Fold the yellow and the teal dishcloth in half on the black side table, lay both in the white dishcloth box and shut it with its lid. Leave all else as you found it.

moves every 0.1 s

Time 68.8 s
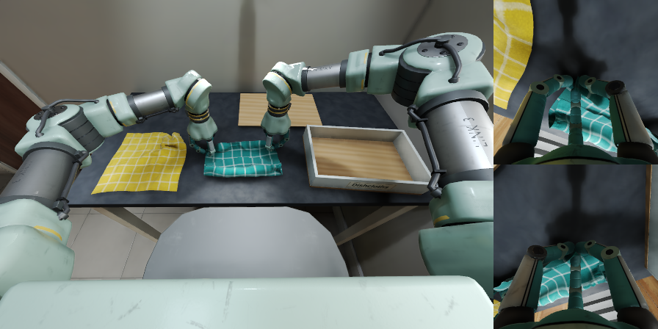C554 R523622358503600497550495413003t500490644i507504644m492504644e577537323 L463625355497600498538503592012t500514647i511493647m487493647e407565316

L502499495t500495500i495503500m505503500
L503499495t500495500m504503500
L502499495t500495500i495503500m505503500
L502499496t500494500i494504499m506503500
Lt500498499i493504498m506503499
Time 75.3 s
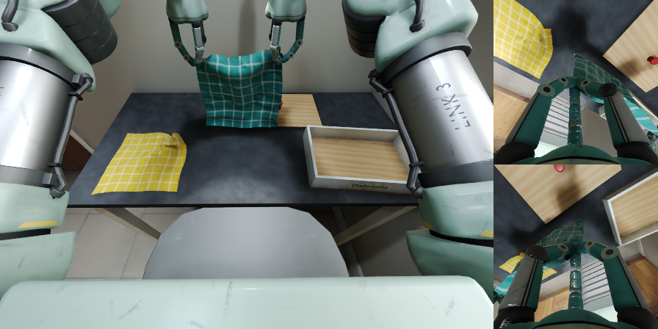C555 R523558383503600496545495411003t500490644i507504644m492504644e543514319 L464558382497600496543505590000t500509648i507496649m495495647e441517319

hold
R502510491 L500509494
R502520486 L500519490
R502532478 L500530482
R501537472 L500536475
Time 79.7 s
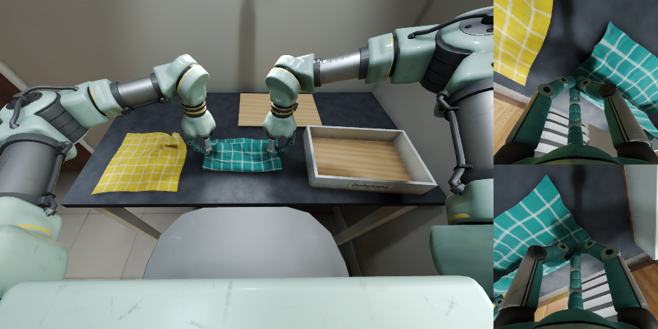C554 R524613346503600496545495411003t500490644i507504644m492504644e582529320 L464612346497600496543505590000t500509648i507496649m495495647e404557315

R501501506 L501500506
R502504514 L501503514
R502506523 L502506523
R503508528 L502508528
R503510530 L502510530
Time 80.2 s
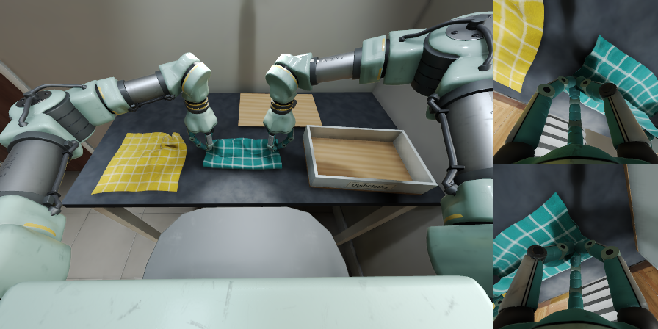C554 R525615353503600496545495411003t500490644i507504644m492504644e580531321 L465614353497600496543505590000t500509648i507496649m495495647e407557317

R502513529 L502513529
R502517526 L502517526
R501519522 L501519523
R501519517 L501519517
R500516512 L500516512
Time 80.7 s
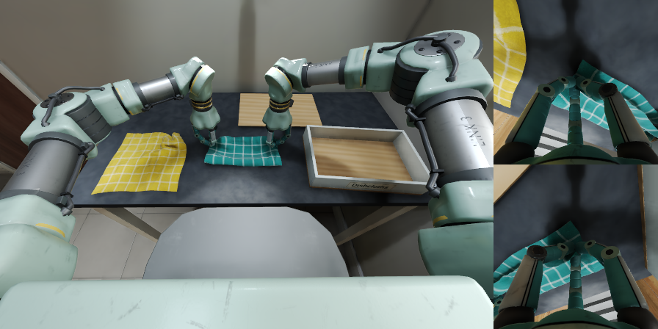C555 R525622362503600496545495411003t500490644i507504644m492504644e576537323 L465621362497600496543505590000t500509648i507496649m495495647e413560319

R500510507 L500510506
hold
hold
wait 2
Rt500507497i490495494m510495495 Lt500485492i482511487m515511489
Rt500501499i497499498m503499498 Lt500495496i492505493m505505495
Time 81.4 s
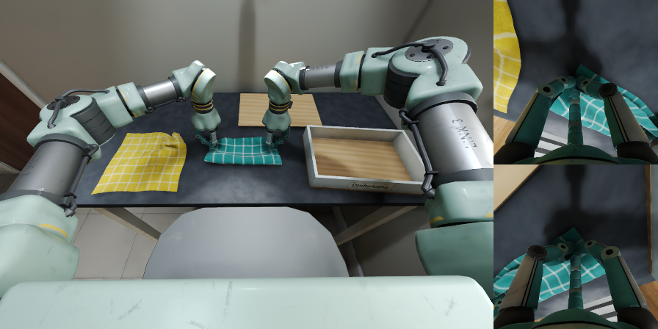C555 R525624364503600496545495411003t500490644i508504644m492504644e574539324 L465623364497600496543505590000t500509648i507496648m495495647e414561319

Rt500495502i505504502m496503502 Lt500505498i504498497m494499498
Rt500493502i508505502m493504502 Lt500509499i508496499m490496500
Rt500493503i508505503m492505503 Lt500509500i510495500m489496501
Rt500496501i505503501m495503501 Li507496501m493497501
Rm498501501 Lt500502500i502498500m498499500
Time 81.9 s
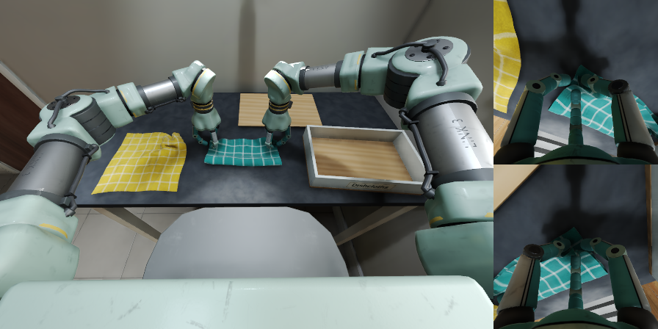C555 R525624364503600496545495411021t500482647i516509646m484509646e574539324 L465623364497600496543505590021t500519647i516491647m484491647e414561319

hold
Lt500499500
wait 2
R501489499t500492500i507504500m493504500 L500489499t500509500i508496500m493496500
R501479497t500484500i513508500m487508500 L500479498t500516500i514492500m486492500
R502465489501498500500m488507500 L500465489501501500500e495485500
R504457478501496501500 L499457477501503499500i508496500
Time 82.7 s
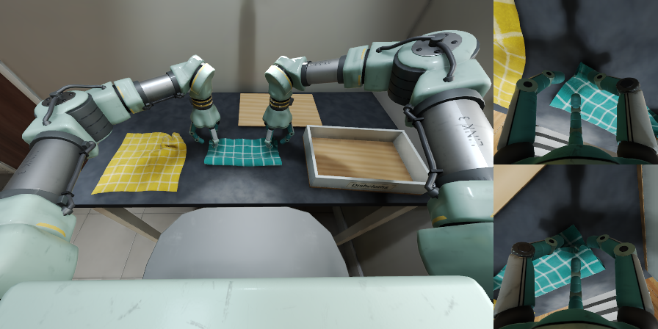C555 R525619363503600496545495411045t500468647i526515646m474515647e575536323 L465619363497600496543505590046t500531647i526485647m474485647e413558319

R506458462501493501500t500498500 L498459460501505499500m497498500
R509465448501491501500 L498464446501507499500
R510472438501490501500 L497472436501508499500
R511476434501490502500 L497476432501509498500
R512478435501490502500e532479479 L497478431501509498500
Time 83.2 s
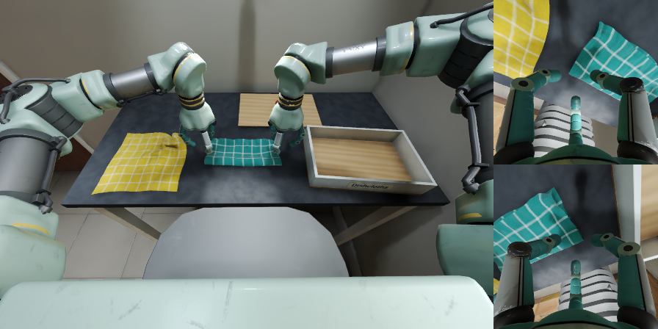C554 R528607348502600499553498416052t500466647i529517646m471517647e588525317 L464607347498600499549502587052t500534647i530483647m471483647e402553315

R511480437501490502500 L497480434501508498500
R510483447501491501500 L497483444501507499500
R507487458500493501500 L497487456500506499500
R505491473 L498491472
hold
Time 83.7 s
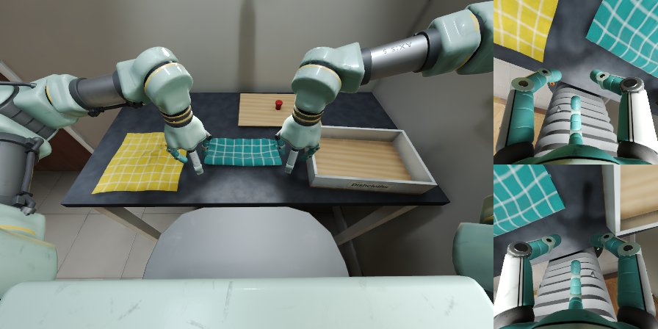C554 R532600326500600501564500423052t500466647i529517646m471517647e596519311 L463600324500600501558499581052t500534647i530483647m471483647e395552311

hold
hold
hold
hold
B500505500
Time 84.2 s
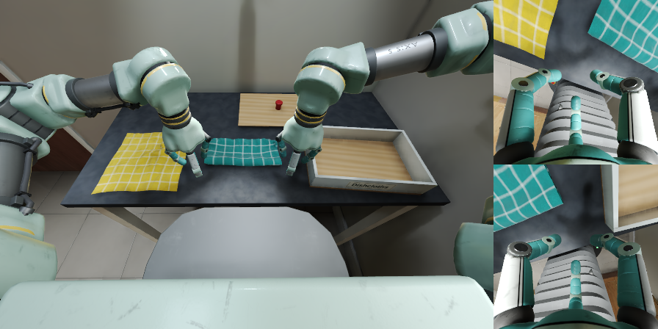C554 R532600324500600500564500423052t500466647i529517646m471517647e597518310 L463599323500600500559500581052t500534647i530483647m471483647e395552311

B500515500
B500527500
B500538500
B500547501
B500555501
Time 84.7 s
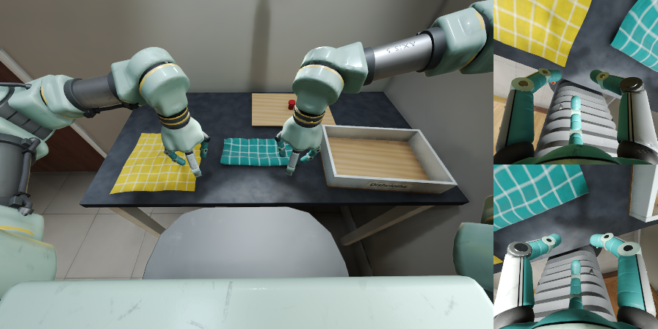C554 R531600325500600500564500423052t500466647i529517646m471517647e599518310 L463599323500600500559500581052t500534647i530483647m471483647e397552311

B500561500
B500566500
B500569500
B500570500
B500570500
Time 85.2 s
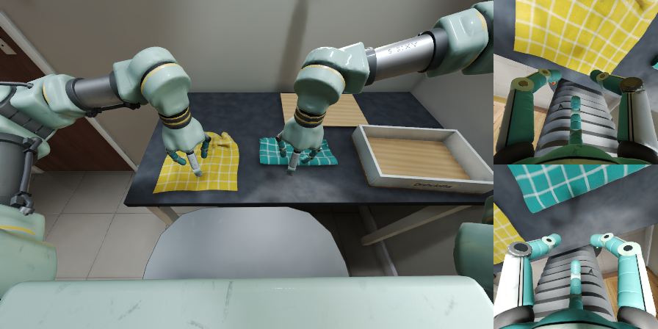C554 R532600325500600500564500423052t500466647i529517646m471517647e601518310 L463599323500600500559500581052t500534647i530483647m471483647e399551311

B500568501
B500563501
B500556500
B500549500
B500540500
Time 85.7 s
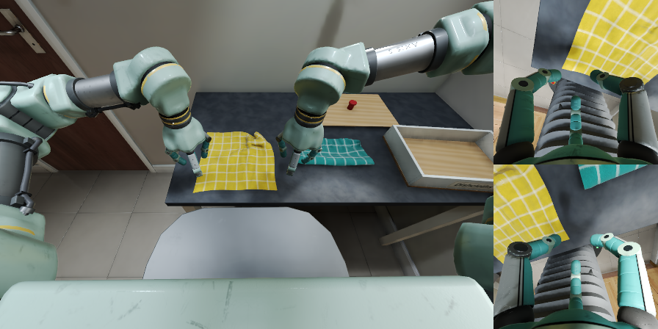C554 R532600325500600500564500423052t500466647i529517646m471517647e600518310 L464599323501600500559500581052t500534647i530483647m471483647e398552311

B500530501
B500519500
hold
hold
hold
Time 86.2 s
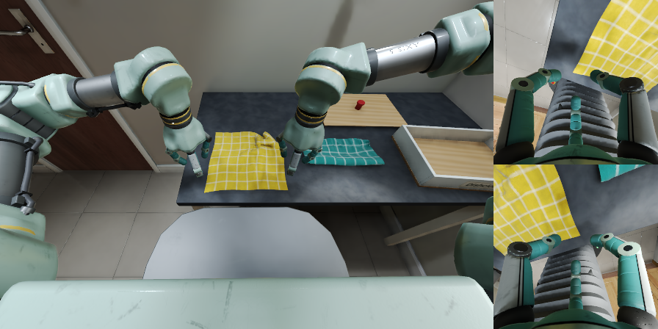C554 R532600325500600500564500423052t500466647i529517646m471517647e598519310 L464599323500600500559500581052t500534647i530483647m471483647e396551311

R500508498500501500500t500501500i500499500 L501508497t500499500i499500500m501500500 B500501500
R497518496501502499500 L499519495501501501500
R496532494501504498500 L498533493501501502500
R497541493502505498500 L501542491502502503500
R500547492502505498500 L503547491
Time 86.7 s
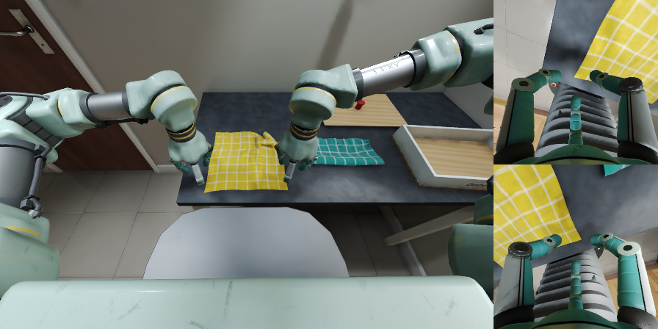C554 R532610323502600501561500421051t500467647i529516646m471517647e596523313 L464609321498600501560500580050t500533647i529483647m472483647e396556311

R500548493502504498500 L504548492502502502500
R500540495501503499500 L502541494
R499531496 L501531496
R499522498 L500522497
R500515498 L500515498
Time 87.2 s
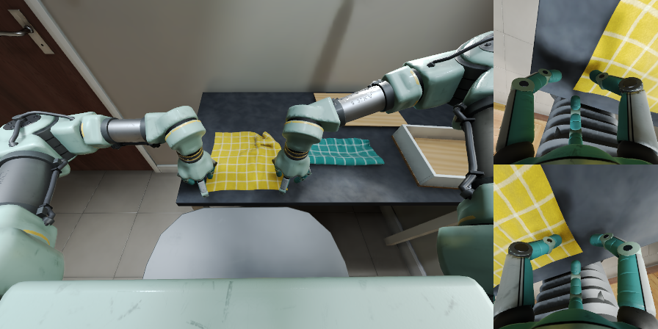C554 R531624322503600502558500419051t500467647i529516646m471517647e593533317 L464623320497600502561500579050t500533647i529483647m472483647e397565310

R501509499 L500509499
R500504499
hold
L500499499
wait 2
R503499499m500499500 L502499499
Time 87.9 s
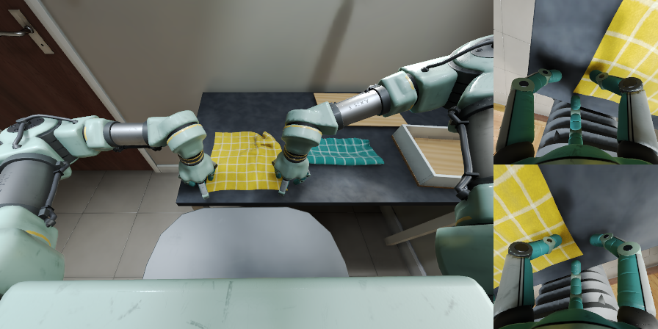C554 R531625322503600502558500419051t500467647i529516646m471517647e592535318 L464625320497600503561500579050t500533647i529483647m472483647e396567310

R504499499 L504499499
R505499499
hold
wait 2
Rm501501500
hold
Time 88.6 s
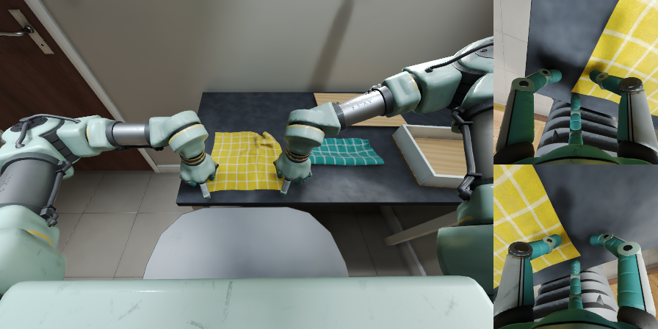C554 R533625322503600502558500419050t500467647i529516646m471516647e594535317 L465625320497600502561500579050t500533647i529483647m472483647e397567310

Rt500504500i497499500m504499500 Lt500496500i496502500m503502500
R498499501t500505500i496498500m505498500 L502499501t500495500i496503500m504503500
R497500503t500505500i496498500 L503499503t500495500i496503500m504503500
R496500504t500505500i496498500m504497500 L504499504t500495500i496503500m504503500
R497499504t500505500i496498500m504497500 L503499504t500495500i496502500m504502500
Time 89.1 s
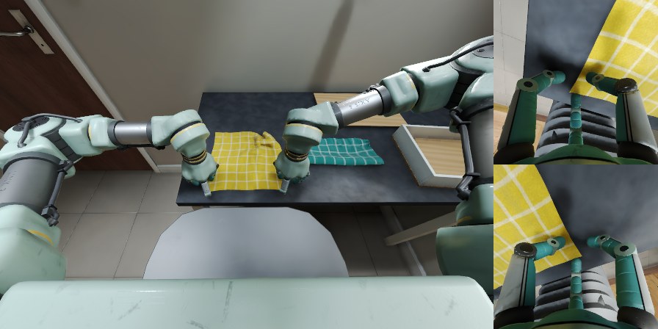C554 R532626323503600502558500419039t500474647i524514646m476515647e593535317 L466625321497600502561500579037t500526646i523487647m477487647e398567311

R497499504t500505500i496498500m504497500 L503499503t500495500i496502500m504502500
R497500504t500505500i496498500m504497500 L503499503t500495500i496502500m504502500
R497500503t500505500i496498500m504497500 L503499503t500495500i496502500m504503500
R498500503t500505500i496498500m504497500 L503499503t500495500i496502500m504503500
R498500503t500505500i496498500m504496500 L503499502t500495500i496503500m504503500
